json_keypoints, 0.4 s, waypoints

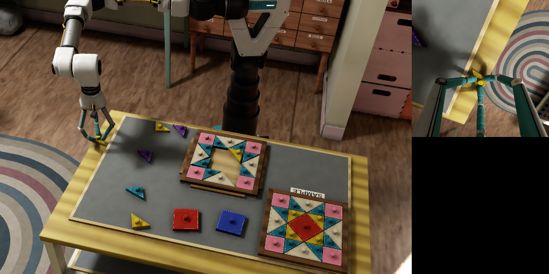R 361 -594 843, 0 0 -100, -42 -91 0, 21, tips 0 -17 199, 15 8 199, -15 9 199. Base. Camera 1579 -434 1992, -71 13 -69, 13 99 5
{"arm": {"points": [361.2, -593.5, 962.6, 369.4, -575.1, 842.6, 352.1, -612.2, 842.7], "thumb": [0.0, -16.7, 199.3], "index": [14.7, 8.1, 199.1], "middle": [-14.8, 8.7, 199.4]}, "base": [0.0, 0.0, 0.000]}

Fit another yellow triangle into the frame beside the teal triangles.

{"arm": {"points": [361.2, -593.5, 961.9, 365.1, -584.4, 841.9, 356.5, -602.8, 841.9], "thumb": [0.0, -8.9, 199.6], "index": [8.6, 5.0, 199.3], "middle": [-8.3, 4.7, 199.8]}, "base": [0.1, -0.1, 0.000]}
